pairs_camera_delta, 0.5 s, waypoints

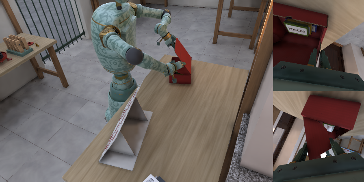R 302 -178 1452, 53 -22 82, -75 34 57, 69. L 320 -325 1608, 68 65 35, 25 -64 72, 13. Base. Camera 978, -10 -76 -64

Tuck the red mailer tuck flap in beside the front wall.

R: position x=+0 y=+1 z=+1 rotation rx=-0.3 ry=+0.2 rz=+0.0 grip=-5 | L: position x=-35 y=-52 z=-49 rotation rx=+12.5 ry=+5.5 rz=+14.7 grip=+14 | base forward=+0 left=+0 turn_left=+0.0
